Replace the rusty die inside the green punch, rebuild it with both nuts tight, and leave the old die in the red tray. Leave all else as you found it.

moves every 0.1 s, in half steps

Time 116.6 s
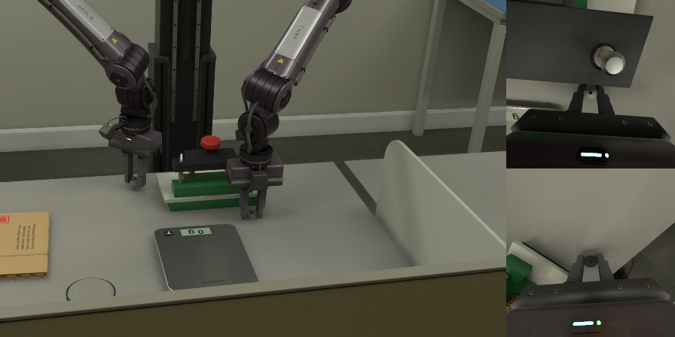C528 R452729661500600500412500547024e397607654 L517733636500600500597500526023e550619686

R501420503500442500500e481452489 L501494503
R502404501500418500500e478442490 L501478503e507486492
R504398501500406500500e486430487 L501454503500498500500
R515406494499404502500e508434482 L501418503500492500500
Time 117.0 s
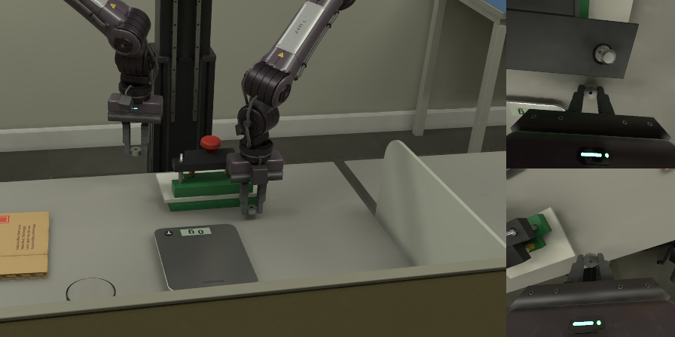C528 R452709661501600500400501492024e393593652 L516728636500600500596500527023e553615685

R531422483499406502500 L502388505500488500500
R563452465499414502500 L500378513500484500500
R587480450500422500500 L495386526500482500500
R593494445500432500500 L487420557502484501500e539476509
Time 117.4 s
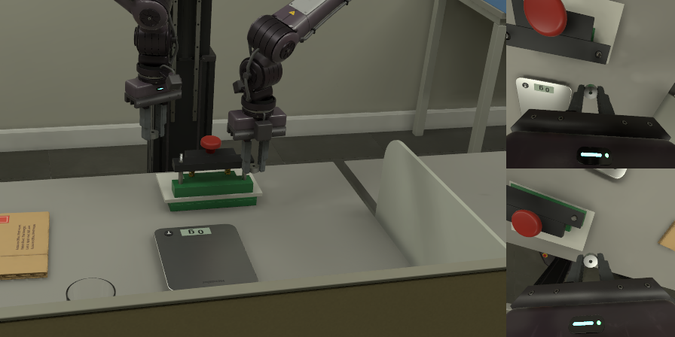C528 R464698653500600500427500431024e404585646 L516703639500600499593500538023e566606686

R583498450500442500500 L479460584502484501500e531490513
R557502469500460500500 L480488576501488498500e518508515
R531504483498478499500 L485502550501494498500e507514511
R511504493 L491504526e501508504
